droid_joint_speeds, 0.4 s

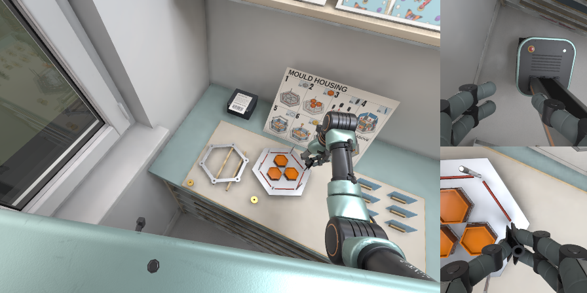R joints 21 4 75 2 -96 81, 532 -279 111, 1 -4 -100, 13 -99 4, 2, tips 0 -9 145, 12 10 146, -12 10 146. L joints -55 1 136 1 -81 91, 131 240 107, 0 0 -100, 0 -100 0, 38, tips 0 28 146, 12 -27 147, -12 -27 147. Torso joints 930. Base. Camera 119 10 826, 51 8 -86, 15 -99 0

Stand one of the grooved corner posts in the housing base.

[-0.01, -0.01, -0.06, -0.03, 0.07, 0.02, 1.00, 0.000, 0.000, 0.000, 0.000, 0.000, 0.000, 0.000, 0.000, 0.000, 0.00, 0.00, 0.00, 0.00, 0.00, 0.00, 0.70, 0.000, 0.000, 0.000, 0.000, 0.000, 0.000, 0.000, 0.000, 0.000, 0.000, 0.000, 0.000, 0.000]
